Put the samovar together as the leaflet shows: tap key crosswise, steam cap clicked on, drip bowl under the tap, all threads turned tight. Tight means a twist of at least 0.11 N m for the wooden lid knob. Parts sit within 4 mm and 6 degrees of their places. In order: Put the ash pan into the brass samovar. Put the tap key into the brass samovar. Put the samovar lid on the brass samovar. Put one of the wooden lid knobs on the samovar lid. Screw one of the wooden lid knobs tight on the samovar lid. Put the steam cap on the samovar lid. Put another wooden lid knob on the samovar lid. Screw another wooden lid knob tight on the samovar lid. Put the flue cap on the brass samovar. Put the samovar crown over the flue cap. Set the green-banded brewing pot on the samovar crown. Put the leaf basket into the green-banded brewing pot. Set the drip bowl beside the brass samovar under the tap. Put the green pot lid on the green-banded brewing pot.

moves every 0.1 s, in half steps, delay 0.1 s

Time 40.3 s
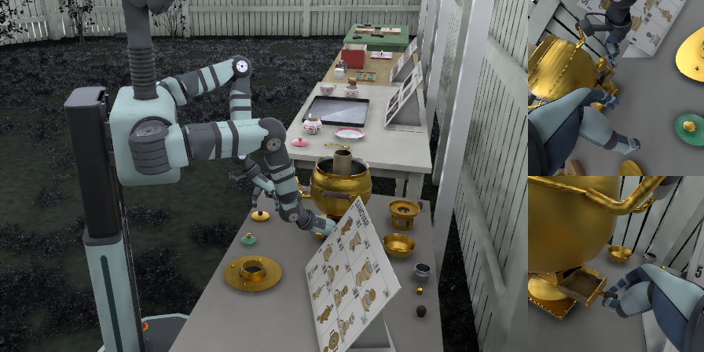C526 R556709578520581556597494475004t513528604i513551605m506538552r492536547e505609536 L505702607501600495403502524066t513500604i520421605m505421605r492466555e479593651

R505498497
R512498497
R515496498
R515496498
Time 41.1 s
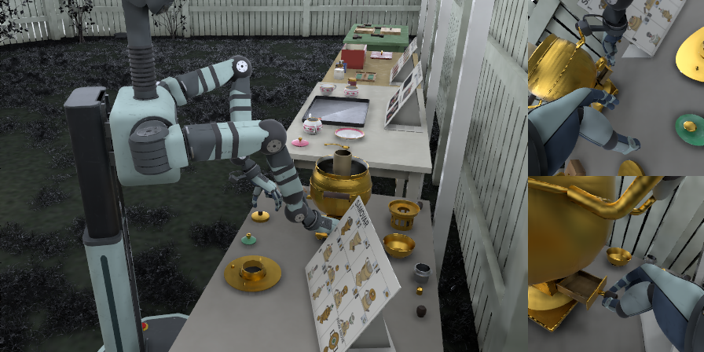C526 R561709577520580556597493475004t513528604i513551605m506538552r492536547e505610535 L505702607501600495403502524066t513500604i520421605m505421605r492466555e479593651

hold
hold
R499498498
R500500500
R499500503
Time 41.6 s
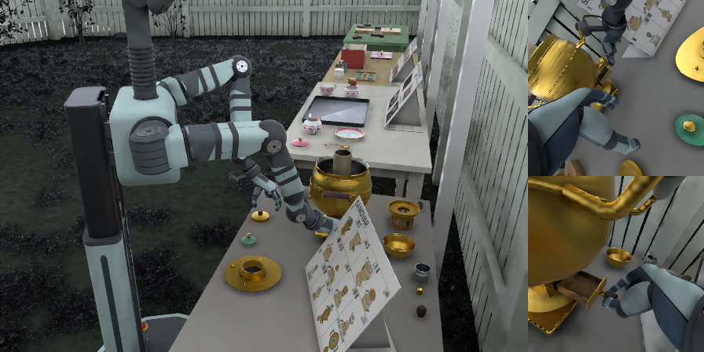C526 R562708577520580556597493475004t513528604i513551605m506538552r492536547e505610535 L505702607501600495403502524066t513500604i520421605m505421605r492466555e479593651

R500498507
R501498509
R501498509
R501498509
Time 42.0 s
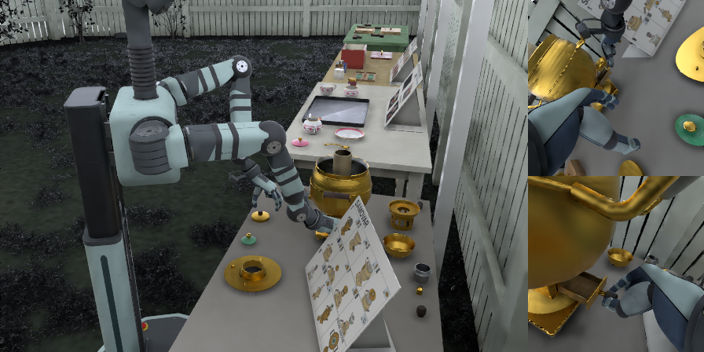C526 R562709579520580556597493475004t513528604i513551605m506538552r492536547e505611536 L505702607501600495403502524066t513500604i520421605m505421605r492466555e479593651

R500496507
hold
hold
hold
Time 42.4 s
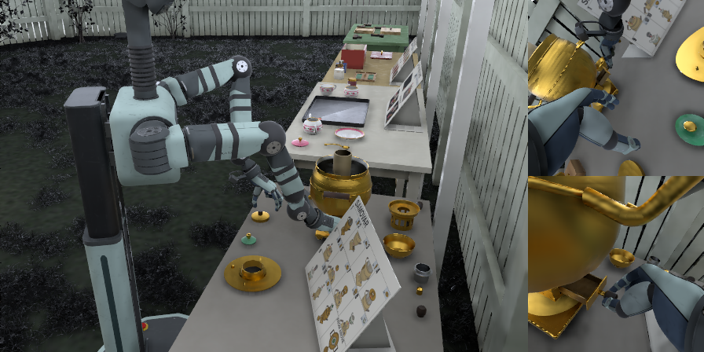C526 R563709580520580556597493475004t513528604i513551605m506538552r492536547e505611536 L505702607501600495403502524066t513500604i520421605m505421605r492466555e479593651

R500500504
R503502512502500499500
R503504520504500500500
R503506524507500500500
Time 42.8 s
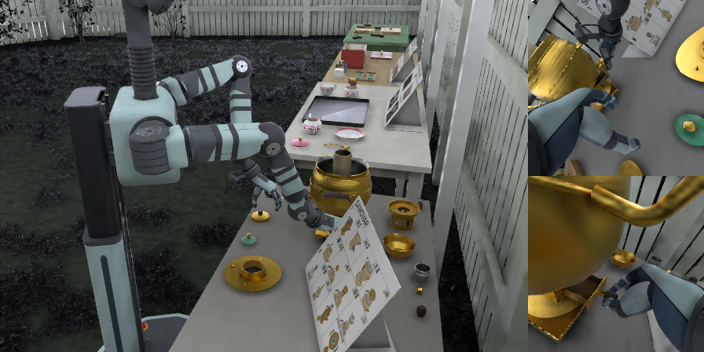C526 R563709582520580557597493475004t513528604i513551605m506538552r492536547e505612537 L505702607501600495403502524066t513500604i520421605m505421605r492466555e479593651

R506504529509500499500
R505502530508500497500
R504500528510500496500
R504500526510500496500
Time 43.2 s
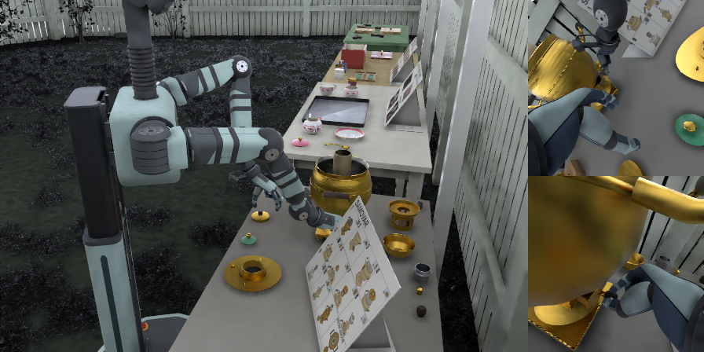C526 R565710589521576561597494475004t513528604i513551605m506538552r492536547e504617538 L505702607501600495403502524066t513500604i520421605m505421605r492466555e479593651

R504500518511500498500
R501500513511500498500
R501500509508500497500
R501500506
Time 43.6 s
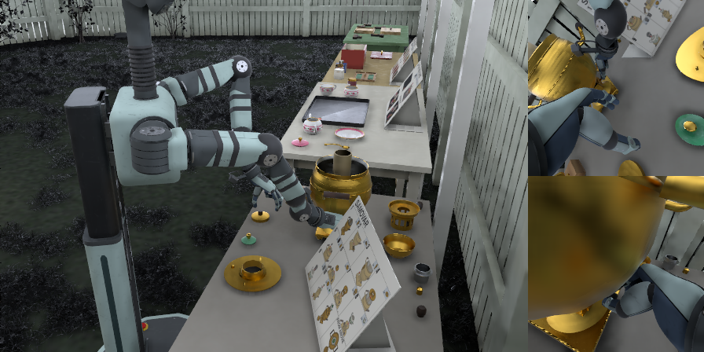C526 R566711593522571567597494475004t513528604i513551605m506538552r492536547e503621539 L505702607501600495403502524066t513500604i520421605m505421605r492466555e479593651

R499498503503500498500
hold
L499500498
R498498501500500500500
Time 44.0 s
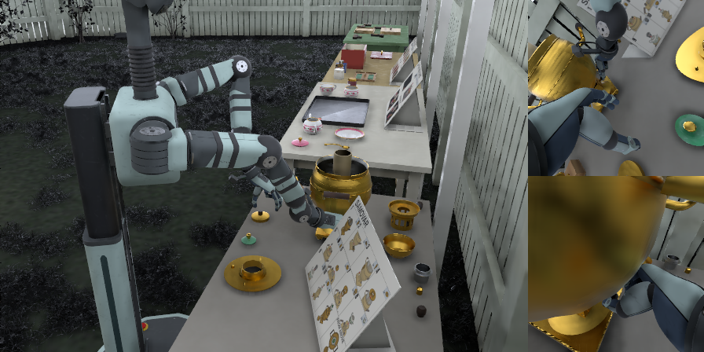C526 R566711593523570568596494474004t513528604i513551605m506538552r492536547e503622539 L505702606501600495403502524066t513500604i520421605m505421605r492466555e479593651

Rt504523490i504478490
Rt501508498i501492498
Rt500499500i499500500
Ri499500500
R498500501t500499500i500500499
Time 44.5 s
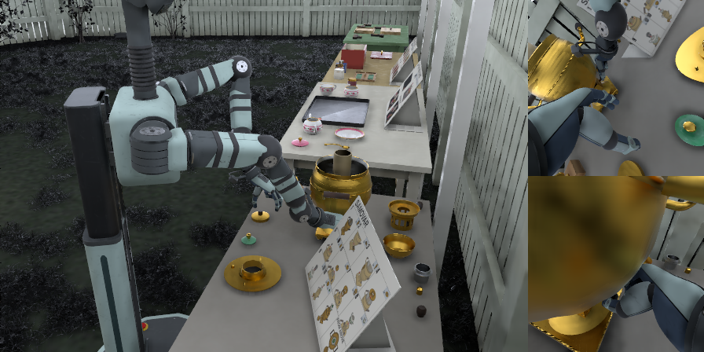C526 R566710593522570568596494474006t512527604i513552605m506538552r492536547e503622539 L505702606501600495403502524066t513500604i520421605m505421605r492466555e479593651

Ri500500499
Rt500498500i500502500
Rt500492500i500507500m500499502r500499502
Rt500490500i500510500m500499505r500498505
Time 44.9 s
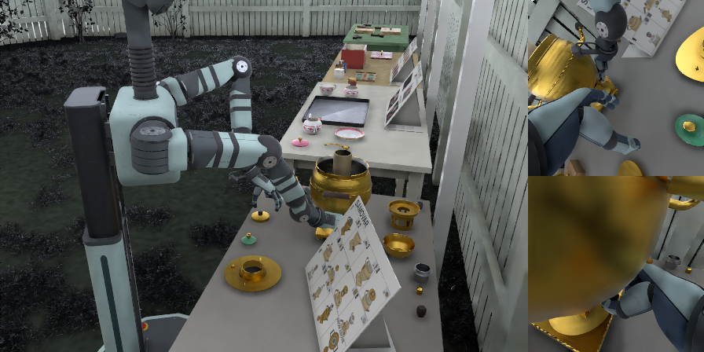C526 R566711594522570568596494475008t512525604i513554605m506538552r492536547e503622539 L505702606501600495403502524066t513500604i520421605m505421605r492466555e479593651

Rt500494500i500507500r500498506
Ri500502500m499500505r500498505
Rm499500505r500499504
hold
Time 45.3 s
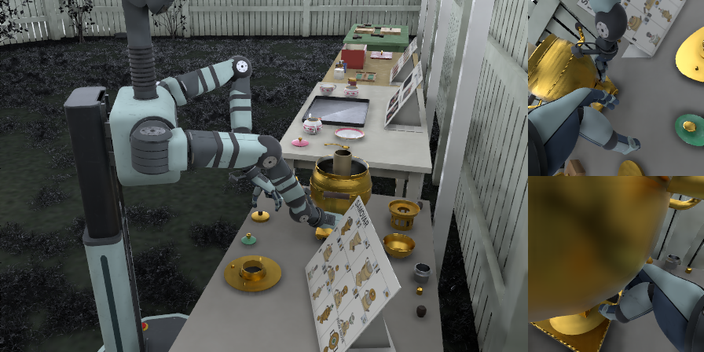C526 R566711594522570568596494475020t512517604i513563605m506537558r492534552e503622539 L505702606501600495403502524066t513500604i520421605m505421605r492466555e479593651

Rm500500503
hold
Rr500500501
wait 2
Lt500501500i499498500m500505500
Lt500504500i497495500m499522493
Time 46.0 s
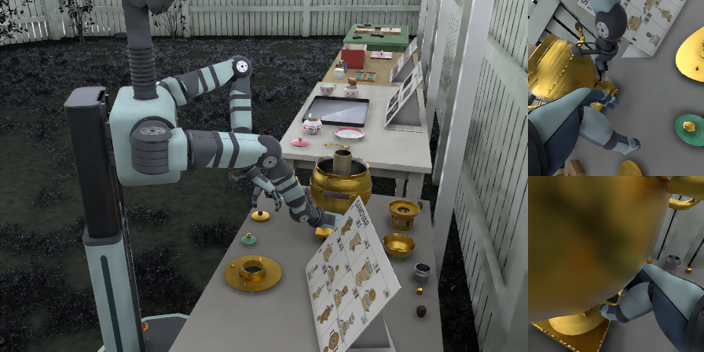C526 R566711594522570568596494474020t512517604i513562605m505537562r492533556e503622539 L505702606501600495403502524066t513500604i520421605m505421605r492466555e479593651

Lt500508500i494492500m499535478
Lt500508499i494492499m500534466
Lt500506499m500520467
Lm501507483
